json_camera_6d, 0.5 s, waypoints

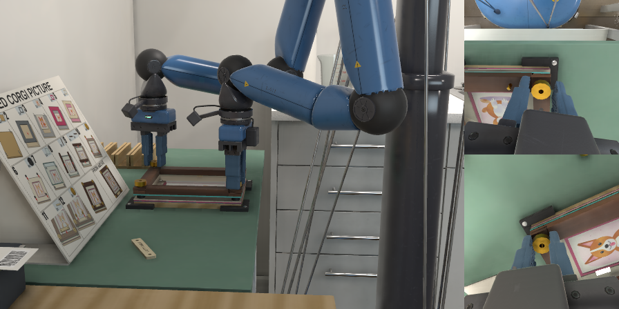R -182 13 1487, 0 97 23, 95 7 -32, 23. L 8 54 1319, 0 97 23, -25 23 -94, 33. Base. Camera 418, 0 -97 -23
{"right": {"position": [-0.182, 0.013, 1.487], "rotation": [0.324, -0.220, 0.920, 0.946, 0.073, -0.316], "gripper": 0.023}, "left": {"position": [0.008, 0.054, 1.319], "rotation": [0.967, 0.060, -0.247, -0.254, 0.226, -0.940], "gripper": 0.033}, "base": [0.000, 0.000, 0.000]}

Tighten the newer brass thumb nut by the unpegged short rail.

{"right": {"position": [-0.182, 0.014, 1.488], "rotation": [0.812, -0.135, 0.568, 0.584, 0.185, -0.791], "gripper": 0.033}, "left": {"position": [0.007, 0.054, 1.319], "rotation": [0.698, -0.161, 0.698, 0.716, 0.159, -0.679], "gripper": 0.033}, "base": [0.000, 0.000, 0.000]}
